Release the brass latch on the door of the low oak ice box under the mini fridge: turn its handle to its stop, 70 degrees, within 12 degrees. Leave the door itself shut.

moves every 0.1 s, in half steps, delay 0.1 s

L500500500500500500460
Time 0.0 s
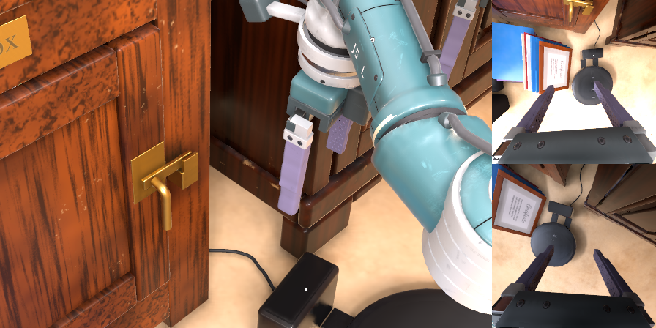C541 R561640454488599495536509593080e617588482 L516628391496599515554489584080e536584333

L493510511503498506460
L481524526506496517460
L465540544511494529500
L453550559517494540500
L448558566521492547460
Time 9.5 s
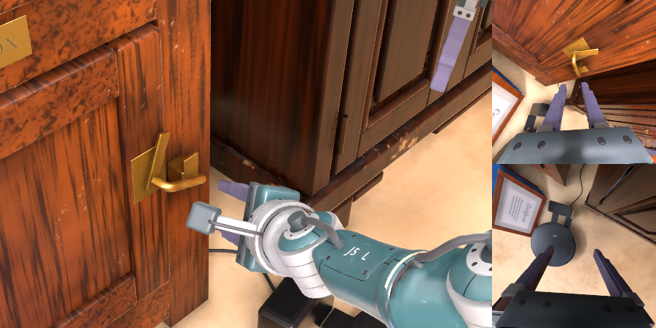C541 R561640454488599495536509593080e617588482 L496657411464554576516423562030e542595328

hold
hold
L500500500
hold
hold
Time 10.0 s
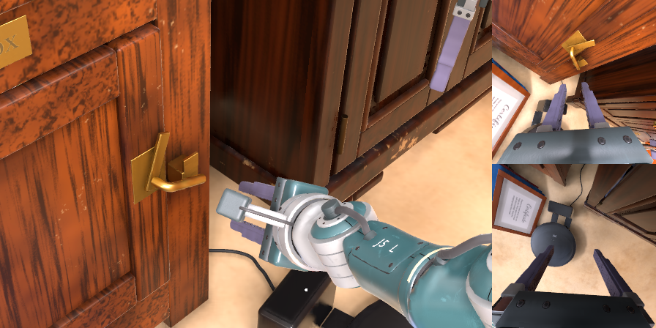C541 R560640454488599495536509593080e617588482 L500656410463556574520427565030e544591325

hold
hold
hold
hold
hold
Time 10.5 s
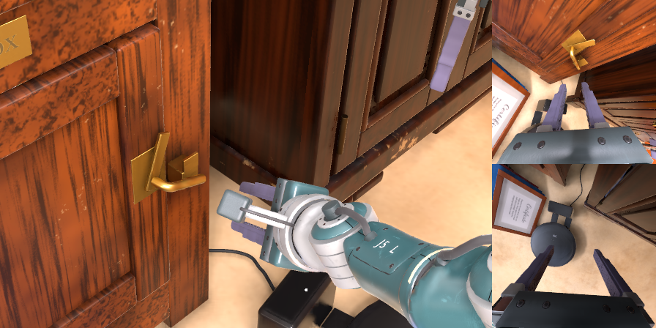C541 R560640454488599495536509593080e617588482 L500657410463556574520427565030e544592325

hold
hold
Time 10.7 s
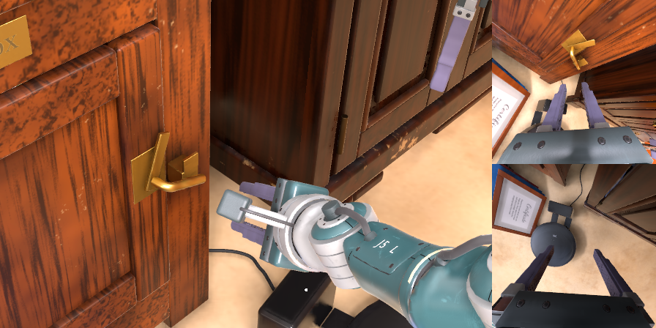C541 R561640454488599495536509593080e617588482 L500657410463556574520427565030e544592325

hold
hold
hold
hold
hold
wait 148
done
